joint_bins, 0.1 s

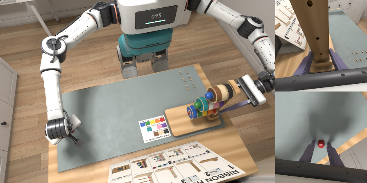R joints 102 47 -123 52 -78 95 -29, 490 -517 30, -30 -17 -94, 50 -87 0, 43. L joints 79 44 -73 60 -48 80 -79, 578 175 120, 0 -82 -57, -100 0 0, 60. Torso joints 291. Base. Camera 779 -252 799, -47 12 -88, 25 97 -1

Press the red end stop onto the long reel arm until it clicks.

128 128 128 128 128 128 128 6 128 128 128 128 128 128 128 99 128 128 128 128
